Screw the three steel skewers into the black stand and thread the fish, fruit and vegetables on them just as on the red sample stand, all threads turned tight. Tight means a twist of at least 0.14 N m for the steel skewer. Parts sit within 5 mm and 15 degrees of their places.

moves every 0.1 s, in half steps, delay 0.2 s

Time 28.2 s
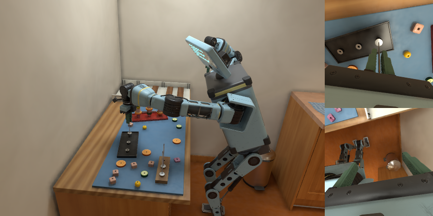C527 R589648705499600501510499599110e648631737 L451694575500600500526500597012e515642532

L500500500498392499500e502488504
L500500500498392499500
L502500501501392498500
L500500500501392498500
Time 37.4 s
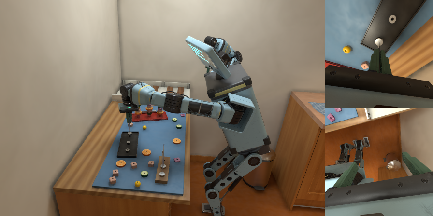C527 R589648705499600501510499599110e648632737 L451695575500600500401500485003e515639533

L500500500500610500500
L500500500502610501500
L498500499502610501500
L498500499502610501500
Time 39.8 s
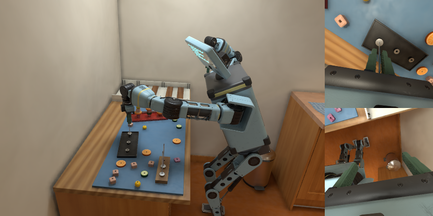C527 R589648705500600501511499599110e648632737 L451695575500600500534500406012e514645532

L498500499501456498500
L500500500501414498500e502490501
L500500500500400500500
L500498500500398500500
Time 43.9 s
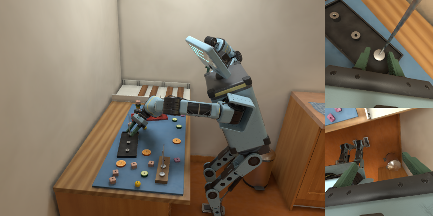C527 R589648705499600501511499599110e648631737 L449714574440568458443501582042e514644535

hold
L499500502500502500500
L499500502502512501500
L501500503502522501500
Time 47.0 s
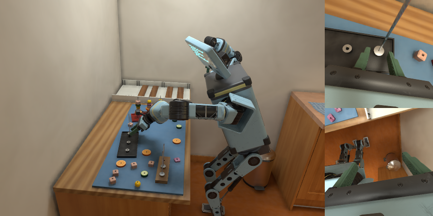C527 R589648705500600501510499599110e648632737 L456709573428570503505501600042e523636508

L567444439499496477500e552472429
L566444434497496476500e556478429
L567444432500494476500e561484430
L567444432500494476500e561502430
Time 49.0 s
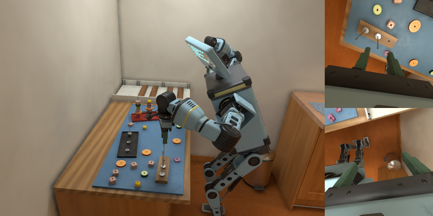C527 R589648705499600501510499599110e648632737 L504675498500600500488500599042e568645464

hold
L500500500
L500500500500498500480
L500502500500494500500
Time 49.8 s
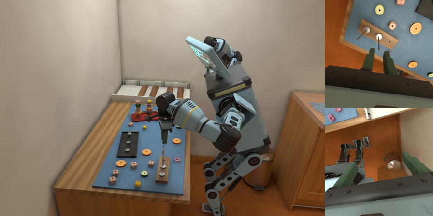C527 R589648705500600501510499599110e647632737 L504676498500600500479500598022e569645464

L501516503500482500500
L501530503500486500500
L500546500500492500500
L500556500
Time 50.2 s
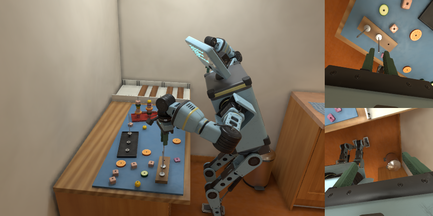C527 R589648705499600501511499599110e648632737 L504680498500600500465500594022e569647463

L500556500
L500548500
L500536500
L500520500
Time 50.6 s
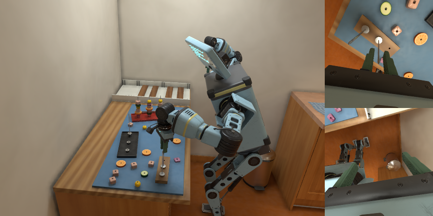C527 R589648705499600501510499599110e648632737 L504692498500600499464501593022e571650462

hold
hold
L500498500500500500478
hold
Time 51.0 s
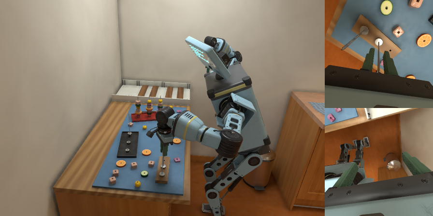C527 R589648705499600501510499599110e648632737 L504694498500600499464501593022e571651462

hold
hold
hold
hold
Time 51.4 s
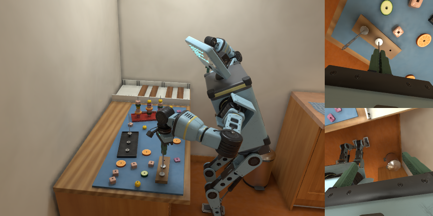C527 R589648705499600501510499599110e647632737 L504694498500600499464501593003e571651462

L500482500e501490503
L498464503e495484504
L489454512500496500500e482478509
L479458527501492498500
L460472548500488500500
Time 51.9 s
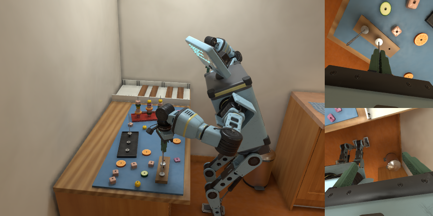C527 R589648705500600501510499599110e648632737 L503688499500600500463500593003e569648463

L444488566500482500500
L436498578500480500500
L433500583500480500500
L434500581502478501500
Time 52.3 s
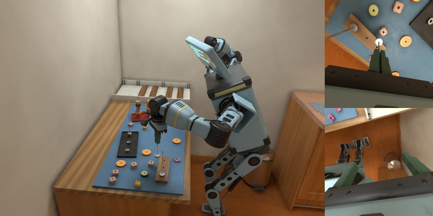C527 R589648705500600501510499599110e648632737 L492684512501600500452501588003e555641471

L435502579502478501500e429474563
L434502581500480500500e432476570
L433500583500480500500e432482577
L434502581500478500500e438490579
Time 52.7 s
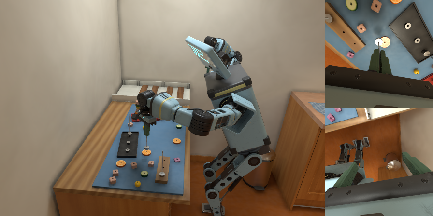C527 R589648705499600501510499599110e647632737 L477684530501600500438501579003e539635485

L434502578501478503500e442490584
L436502575501480503500
L443500568500482500500
L457500551500486500500
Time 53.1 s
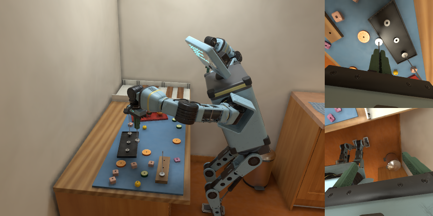C527 R589648705500600501510499599110e647632737 L463685547500600500427500568003e526633503

L473502532500492500500
L487500515
hold
hold
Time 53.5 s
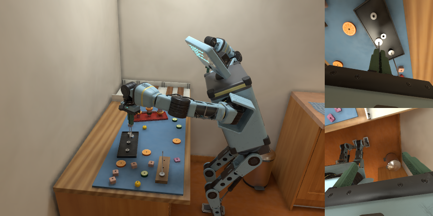C527 R589648705500600501511499599110e647632737 L456685555501600500422501563003e521634513

hold
hold
L487508501
L477518501
L479530502
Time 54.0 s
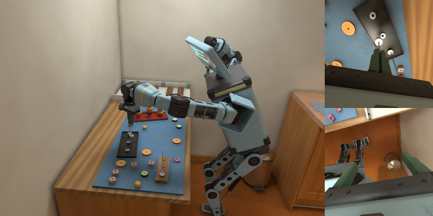C527 R589648705499600501510499599110e648632737 L456685555501600500422501563003e521634515

L486532500
L493526500
L499516502
L502510501
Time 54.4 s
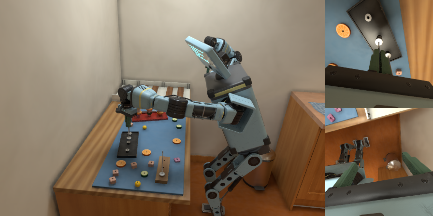C527 R589648705500600501510499599110e648632737 L452692555501600500422501563003e519638518

L502510501502500501500
hold
hold
L499504502502544501500
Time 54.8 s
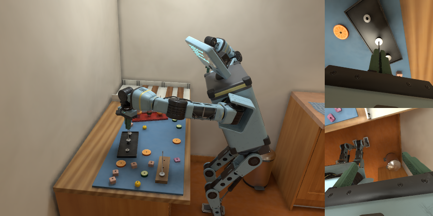C527 R589648705499600501510499599110e648632737 L452693555500600499422500563003e519638517

L499504502502588501500
L499504502502602501500
L499504502502606501500
L499504502502606501500
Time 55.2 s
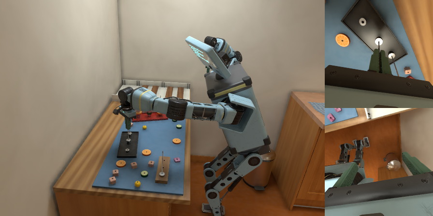C527 R589648705499600501510499599110e648632737 L452693555500600499454501589003e519640517

L499504502502606501500e498502499
L499504502502606501500
L498504503502606501500
L498504503502606501500
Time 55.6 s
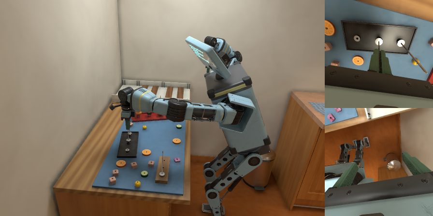C527 R589648705499600501510499599110e647632737 L452693555501600499530501595003e519640517

L499504504502608501500
L499504504502608501500
L499504504502606501500
L499504504502606501500
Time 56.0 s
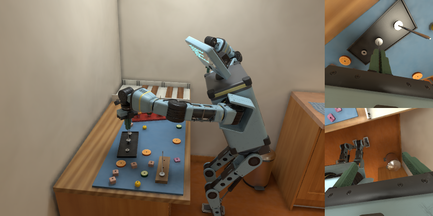C527 R589648705499600501510499599110e647632737 L452694555500600499584500554003e518642516

L499504504502608501500e501500498
L499502504502608501500
L499502504501606503500
L499502504501606503500
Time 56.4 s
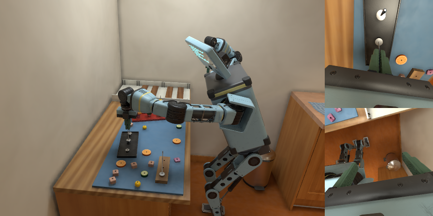C527 R589648705499600501511499599110e648632737 L452694555500600500598500478003e518642516

L501502503501606503500
L501502503501606503500
L501502503501606503500
L501502503501608503500
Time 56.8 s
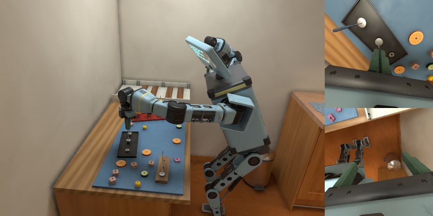C527 R589648705500600501511499599110e648632737 L452694555501600500545499411003e518644516

L501504503502600501510
L501504503502562501509
L500502500501522503500
hold
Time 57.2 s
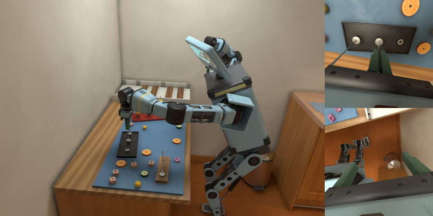C527 R589648705499600501511499599110e648632737 L452694555501600500479500402012e518645517

L500498500502500501500
hold
L500500500
hold
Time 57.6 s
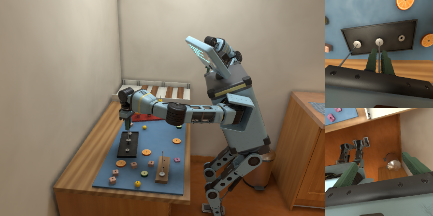C527 R589648705499600501510499599110e648632737 L452694555500600500469500405012e518645516

hold
L500500500500456500500e499492502
L500500500501410498500
L500500500501394498500
L500500500501392498500
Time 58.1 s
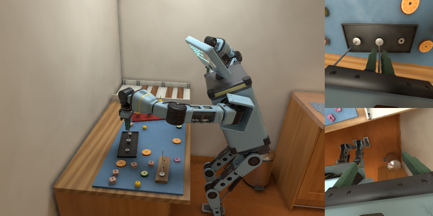C527 R589648705500600501510499599110e647632737 L452694555500600500501500400012e518644516

L500500500498392499500
L500500500498392499500
L500500500500392500500
L500500500503394499500e501490498
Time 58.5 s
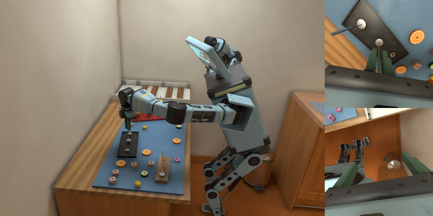C527 R589648705499600501511499599110e648632737 L452694555500600500566500425012e518644516

L500500500501394498500
L500500500501392498500
L500500500500392500500
L501500498500394500500
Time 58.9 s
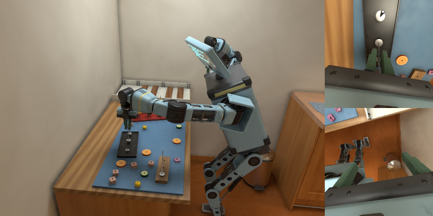C527 R589648705499600501511499599110e647632737 L452694555500600500600500506012e518642516

L500500500501392498500
L500500500501392498500
L500500500498392499500
L500500500498394499500
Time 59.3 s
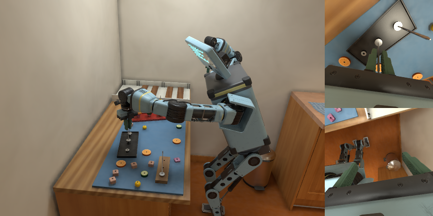C527 R589648705500600501511499599110e647632737 L452694555500600500564500577012e518642516

L500500500500394500500e503492499
L500502500500392500500
L500500500501392498500
L502502501501394498500
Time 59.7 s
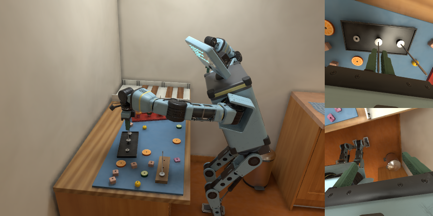C527 R589648705499600501510499599110e648632737 L452694555500600499489500599012e519640517

L500500500500392500500e502488501
L500500500500392500500
L500498500501394498500
L500502500499392497500
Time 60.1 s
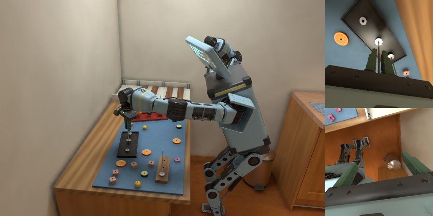C527 R589648705499600501510499599110e648632737 L452694555500600500427500568012e519639517

L500500500499392497500
L502500501500394500500
L500500500500394500500
L500500500501400498500
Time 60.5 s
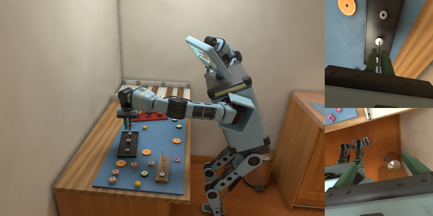C527 R589648705500600501510499599110e648632737 L452694555500600500401500484012e519638517

L500500500501436498500
L500500500500478500500e502490501
hold
L500500500500500500488
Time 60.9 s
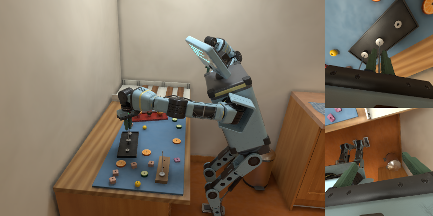C527 R589648705500600501511499599110e648631737 L452694555500600500420500440012e519636517

hold
hold
hold
L502500501500508500500
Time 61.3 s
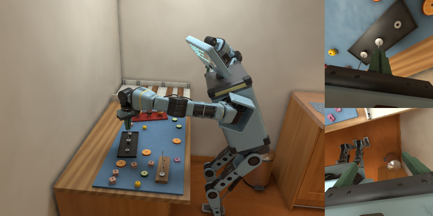C527 R589648705500600501510499599110e648631737 L452694555500600500420500440003e519636517

L502500501500546500500
L502500501500586500500
L502500501500604500500
L502500501500608500500
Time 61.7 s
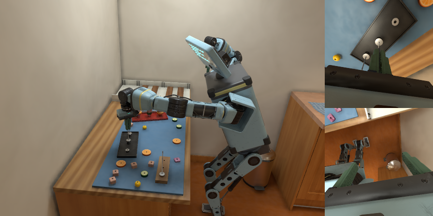C527 R589648705500600501510499599110e648631737 L452694555500600500405500469003e519637517

L501500503500610500500
L501498503500610500500
L501498503500610500500
L501498503501608503500
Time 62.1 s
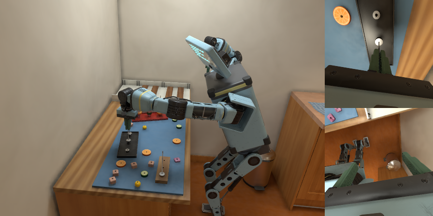C527 R589648705499600501510499599110e648631737 L452694555501600500412501548003e519639517

L501498503501608503500
L501498503501610503500
L501498503501610503500e499500497
L499498502501610503500
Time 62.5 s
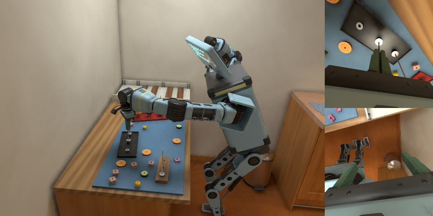C527 R589648705500600501511499599110e648631737 L452694555501600499464501593003e519640517

L501498503501610503500
L501498503502608501500
L501498503502610501500
L501498503502610501500
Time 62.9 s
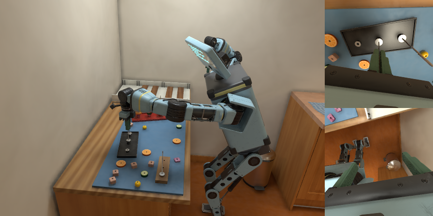C527 R589648705500600501511499599110e647632737 L452694555501600499552501585003e518642517

L501498503502608501500
L501498503503608502500e501496496
L501498503503610502500
L501498503502610501500
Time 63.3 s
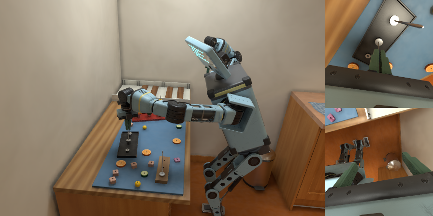C527 R589648705500600501510499599110e647632737 L452695555500600499598500521003e518642516

L501498503502610501500
L501498503502608501500
L501498503502608501500
L501498503502608501500
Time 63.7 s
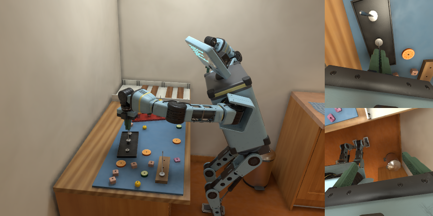C527 R589648705500600501510499599110e647632737 L452695555500600499582499443003e518643516

L501498503502608501500
L501498503502610501500
L501498503502610501500
L501498503502600501510e501498498
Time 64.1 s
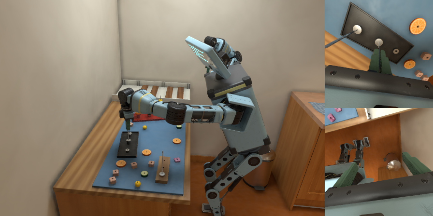C527 R589648705500600501510499599110e647632737 L452695555500600499525499403003e518644516

L501498503502564501509
L501498503502524501500
hold
hold
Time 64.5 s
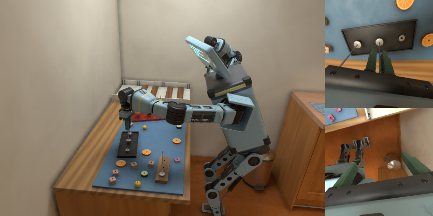C527 R589648705499600501511499599110e648632737 L452694555500600500466500406012e518644516

hold
hold
L500500500500454500500
L498500499500410500500
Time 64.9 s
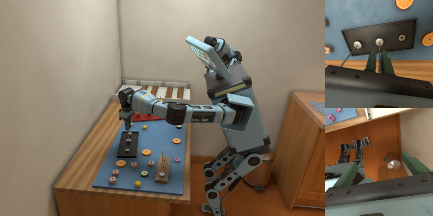C527 R589648705499600501510499599110e647632737 L452694555500600500467500406012e518644516

L498500499501394498500
L500500500501392498500
L502500501500392500500
L500500500500392500500
